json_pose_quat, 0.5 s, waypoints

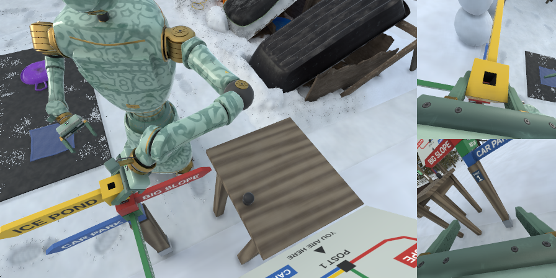R 310 -215 695, 66 68 -31, 62 -73 -28, 110. L 628 106 963, 34 -64 -69, -89 -47 0, 56. Base. Camera 849 369 1565, -56 -2 -83, -5 100 1
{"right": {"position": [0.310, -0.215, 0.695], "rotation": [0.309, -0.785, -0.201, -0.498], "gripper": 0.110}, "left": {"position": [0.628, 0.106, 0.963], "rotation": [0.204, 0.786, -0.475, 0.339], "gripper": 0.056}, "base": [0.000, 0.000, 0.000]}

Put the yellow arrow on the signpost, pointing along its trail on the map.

{"right": {"rotation": [0.308, -0.785, -0.201, -0.498]}, "left": {"position": [0.628, 0.106, 0.921], "rotation": [0.205, 0.786, -0.475, 0.340], "gripper": 0.044}}
